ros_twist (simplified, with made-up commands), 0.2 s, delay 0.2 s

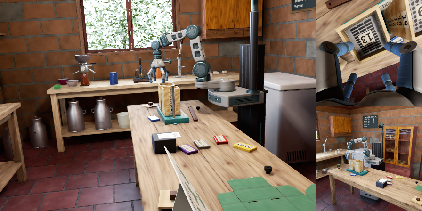R 487 -234 266, -1 0 -100, 98 18 0, 109, tips 0 -63 157, 63 0 157, 0 65 158, -64 0 157. Base. Camera 1103 1839 567, -27 -94 -22, -96 29 -5

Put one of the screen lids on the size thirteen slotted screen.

twist: {linear: {x: 0.069, y: -0.196, z: -0.087}, angular: {x: -0.03, y: 0.00, z: 0.11}}
gripper: {position: 0.073}
thumb: {thumb_x: 0.000, thumb_y: 0.037, thumb_z: 0.000}
index: {index_x: -0.034, index_y: 0.000, index_z: 0.000}
middle: {middle_x: 0.000, middle_y: -0.034, middle_z: 0.000}
ring: {ring_x: 0.035, ring_y: 0.000, ring_z: 0.000}
cmd_vel: {linear: {x: 0.000, y: 0.000}, angular: {z: 0.00}}
